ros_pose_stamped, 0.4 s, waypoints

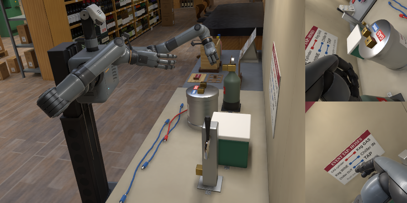R 436 -123 513, 53 82 -23, 82 -56 -13, 96, tips 17 -13 122, 29 106 123, 6 107 125, -18 107 121. L 677 360 303, 36 0 -93, -10 99 -4, 0, tips 19 -38 104, 24 -50 104, 6 -38 103, -13 -40 59. Base. Camera 611 -1353 872, -18 89 -42, 98 16 -9
right_pose: {position: {x: 0.4356, y: -0.1235, z: 0.5132}, orientation: {x: -0.712, y: -0.329, z: -0.524, w: 0.332}}
right_gripper: {position: 0.0960}
right_thumb: {thumb_x: 0.0168, thumb_y: -0.0127, thumb_z: 0.1219}
right_index: {index_x: 0.0291, index_y: 0.1060, index_z: 0.1235}
right_middle: {middle_x: 0.0056, middle_y: 0.1070, middle_z: 0.1246}
right_ring: {ring_x: -0.0180, ring_y: 0.1068, ring_z: 0.1211}
left_pose: {position: {x: 0.6772, y: 0.3603, z: 0.3034}, orientation: {x: -0.054, y: 0.982, z: -0.010, w: 0.182}}
left_gripper: {position: 0.0000}
left_thumb: {thumb_x: 0.0189, thumb_y: -0.0380, thumb_z: 0.1037}
left_index: {index_x: 0.0243, index_y: -0.0496, index_z: 0.1039}
left_middle: {middle_x: 0.0056, middle_y: -0.0384, middle_z: 0.1026}
left_ring: {ring_x: -0.0133, ring_y: -0.0403, ring_z: 0.0591}
base: {forward: 0.0000, left: 0.0000, turn_left: 0.000}

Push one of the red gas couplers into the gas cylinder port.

right_pose: {position: {x: 0.4355, y: -0.1239, z: 0.5132}, orientation: {x: -0.712, y: -0.329, z: -0.525, w: 0.332}}
left_pose: {position: {x: 0.6907, y: 0.3781, z: 0.2750}, orientation: {x: -0.054, y: 0.981, z: -0.010, w: 0.186}}
left_thumb: {thumb_x: 0.0196, thumb_y: -0.0447, thumb_z: 0.1006}
left_index: {index_x: 0.0240, index_y: -0.0435, index_z: 0.0991}
left_middle: {middle_x: 0.0056, middle_y: -0.0368, middle_z: 0.1010}
left_ring: {ring_x: -0.0132, ring_y: -0.0403, ring_z: 0.0595}
